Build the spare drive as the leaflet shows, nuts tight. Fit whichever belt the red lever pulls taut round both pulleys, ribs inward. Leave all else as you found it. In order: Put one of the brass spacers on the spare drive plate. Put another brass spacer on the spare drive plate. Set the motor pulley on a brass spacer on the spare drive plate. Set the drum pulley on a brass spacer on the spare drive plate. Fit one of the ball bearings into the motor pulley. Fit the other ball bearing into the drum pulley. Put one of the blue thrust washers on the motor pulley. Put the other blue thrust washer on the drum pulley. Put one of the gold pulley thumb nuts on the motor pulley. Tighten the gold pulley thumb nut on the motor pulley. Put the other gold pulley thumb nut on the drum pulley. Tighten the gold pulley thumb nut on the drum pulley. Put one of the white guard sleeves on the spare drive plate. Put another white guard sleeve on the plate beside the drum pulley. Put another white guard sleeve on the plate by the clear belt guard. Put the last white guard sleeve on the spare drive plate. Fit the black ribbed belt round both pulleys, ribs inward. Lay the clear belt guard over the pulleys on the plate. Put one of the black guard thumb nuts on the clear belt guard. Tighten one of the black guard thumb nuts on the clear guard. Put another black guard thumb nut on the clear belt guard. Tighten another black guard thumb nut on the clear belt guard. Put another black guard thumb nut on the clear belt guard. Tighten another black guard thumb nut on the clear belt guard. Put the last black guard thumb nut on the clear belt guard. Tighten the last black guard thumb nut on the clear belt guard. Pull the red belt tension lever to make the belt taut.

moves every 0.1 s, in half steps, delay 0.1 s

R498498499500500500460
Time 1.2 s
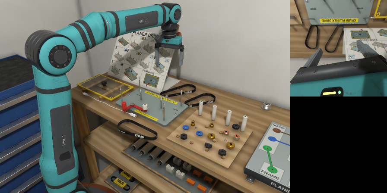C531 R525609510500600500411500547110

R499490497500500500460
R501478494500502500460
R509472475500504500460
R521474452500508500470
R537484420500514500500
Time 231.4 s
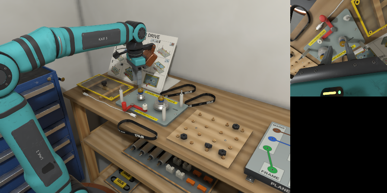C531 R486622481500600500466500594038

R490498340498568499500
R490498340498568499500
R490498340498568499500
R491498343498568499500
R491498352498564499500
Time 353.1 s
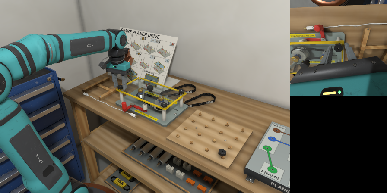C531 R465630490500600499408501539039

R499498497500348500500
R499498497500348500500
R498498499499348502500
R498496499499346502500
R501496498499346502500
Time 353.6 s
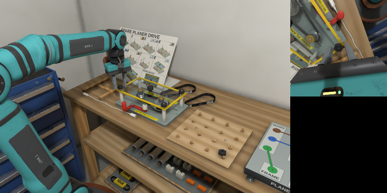C531 R465630490500600500426500433039

R501498498500346500500
R501498498500346500500
R498498499500346500500
R498498499500348500500
R498498499500348500500
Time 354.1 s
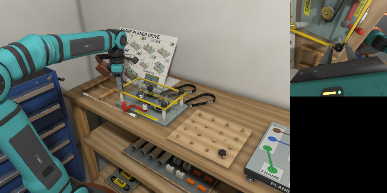C531 R465630490500600500519500402039

R499498497500380500500
R499498497500424500500
hold
hold
hold
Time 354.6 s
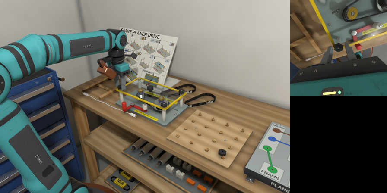C531 R465630490500600500566500425039

hold
R498498499500504500461
R498498499500514500500
R498498499500552500500
R498498499500596500500
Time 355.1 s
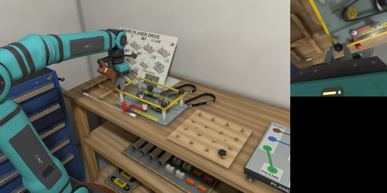C531 R465630490500600500564500423026

R498498499500630500500
R498498499500646500500
R498498499500652500500
R498498499500652500500
R499498497500654500500
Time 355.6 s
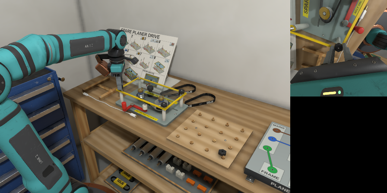C531 R465630490500600500473500404026

R499498497501654498500
R499498497501654498500
R499498497500652500500
R499498497500652500500
R498498499500654500500
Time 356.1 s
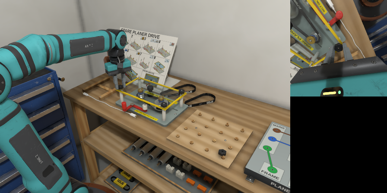C531 R465630490500600500404500473026

R498498499501654498500
R498498499501654498500
R499498497501652498500
R499498497500654500500
R499498497500654500500
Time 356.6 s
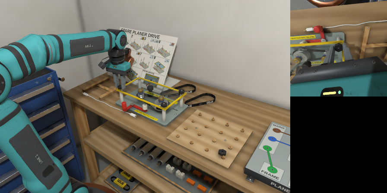C531 R465630490500600500420500561026

R498498499500654500500
R498498499500654500500
R498498499500652500500
R498498499500652500500
R498498499500652500500
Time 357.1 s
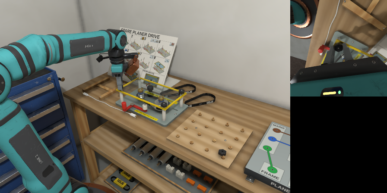C531 R465630490500600500521500598026

R498498499500654500500
R498498499500654500500
R498498499500654500500
R499498497500654500500
R499498497500652500500
